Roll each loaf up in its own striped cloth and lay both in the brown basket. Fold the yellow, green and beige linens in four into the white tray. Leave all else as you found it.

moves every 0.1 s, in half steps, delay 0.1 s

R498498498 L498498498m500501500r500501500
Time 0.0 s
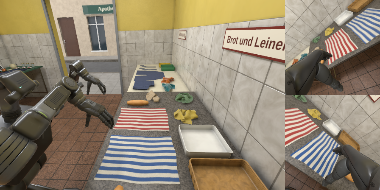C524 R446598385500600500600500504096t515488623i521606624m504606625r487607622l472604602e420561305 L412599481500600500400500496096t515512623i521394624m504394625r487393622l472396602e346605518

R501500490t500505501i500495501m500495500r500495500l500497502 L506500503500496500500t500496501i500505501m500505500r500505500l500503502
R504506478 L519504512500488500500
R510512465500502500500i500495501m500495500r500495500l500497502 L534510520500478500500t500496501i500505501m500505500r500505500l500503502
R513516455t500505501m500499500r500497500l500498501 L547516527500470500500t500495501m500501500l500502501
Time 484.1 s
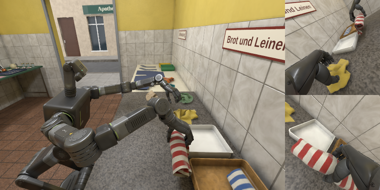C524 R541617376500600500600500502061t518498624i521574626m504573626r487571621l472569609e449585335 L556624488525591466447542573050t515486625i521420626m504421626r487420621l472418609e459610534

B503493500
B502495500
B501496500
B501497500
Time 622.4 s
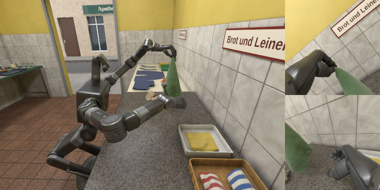C524 R554611458501563577599489508042t515519624i521575625m504575625r487576621l473578609e467592370 L558545521561579492422561511000t514456624i522448626m506450625r487453621l472451609e470565582

hold
hold
hold
hold
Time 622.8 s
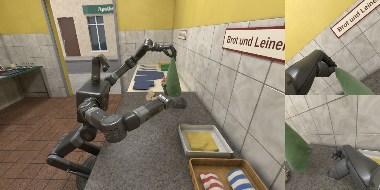C524 R554611458501563577599489508042t515519624i521575625m504575625r487576621l473578609e467592370 L558545521561579492422561511000t514456624i522448626m506450625r487453621l472451609e470565582

hold
hold
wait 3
L494498499502506500500
L492498499506512499500
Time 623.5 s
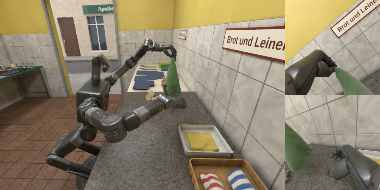C524 R554611458501563577599489508042t515519624i521575625m504575625r487576621l473578609e467592370 L558545521561579492422561513000t514456624i522448626m506450625r487453621l472451609e470565582

L490498497510518499500
L487498494514522500500
L487496494514524500500
L486498496514526500500i496522490
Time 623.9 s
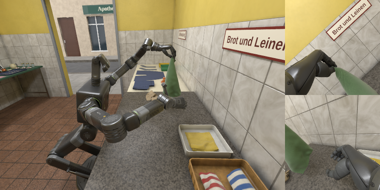C524 R554611458501563577599489508042t515519624i521575625m504575625r487576621l473578609e467592370 L556545520559580490425559530000t514456624i522449626m506449625r487453621l472451609e470566584

L486498496514526500500
L487498494514524498500
L489500495514524498500
L489498495514526500500
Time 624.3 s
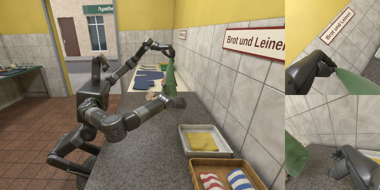C524 R554611458501563577599489508042t515519624i521575625m504575625r487576621l473578609e467592370 L554546518558580488433556549000t514456624i522450626m506449625r487453621l472451609e471568585

L487498494514526500500
L487498493514524500500
L487500494514524500500
L487498494514526500500e505498490
